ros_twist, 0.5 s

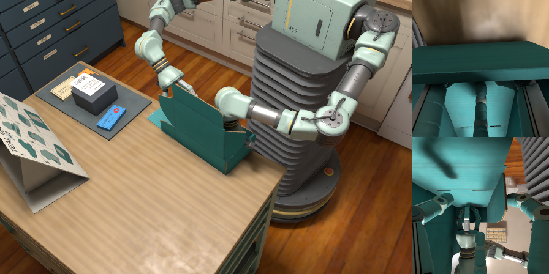R 481 -178 64, -6 76 -65, -89 26 38, 87, tips 0 -53 147, 44 25 147, -43 25 147. L 515 39 17, 0 -1 -100, 85 52 0, 20, tips 0 17 146, 16 -7 146, -17 -8 146. Base. Camera 1103 551 1031, -44 -46 -77, -71 70 -1

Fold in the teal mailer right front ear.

right_twist: {linear: {x: 0.056, y: 0.079, z: -0.001}, angular: {x: 0.00, y: 0.00, z: 0.00}}
right_gripper: {position: 0.074}
right_thumb: {thumb_x: 0.000, thumb_y: 0.001, thumb_z: 0.000}
right_index: {index_x: -0.001, index_y: 0.000, index_z: 0.001}
right_middle: {middle_x: 0.002, middle_y: 0.001, middle_z: 0.000}
left_twist: {linear: {x: 0.000, y: 0.000, z: 0.000}, angular: {x: 0.00, y: 0.00, z: 0.00}}
left_gripper: {position: 0.027}
left_thumb: {thumb_x: 0.000, thumb_y: 0.005, thumb_z: 0.001}
left_index: {index_x: 0.000, index_y: -0.004, index_z: 0.001}
left_middle: {middle_x: 0.002, middle_y: -0.002, middle_z: 0.000}
cmd_vel: {linear: {x: 0.000, y: 0.000}, angular: {z: 0.000}}
